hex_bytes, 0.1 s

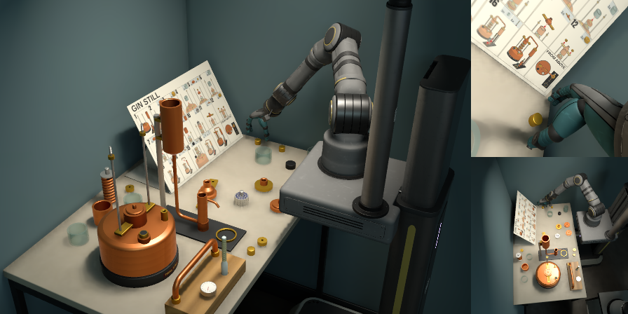R 77 1063 1868, 0 100 0, -70 0 72, 72, tips 12 -3 105, 18 82 105, 3 81 105. Base. Camera 1841, 0 53 85, 100 0 0

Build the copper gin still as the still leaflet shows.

8117FF82980080080026E7FF81C8008017ED8018007D7800800800800
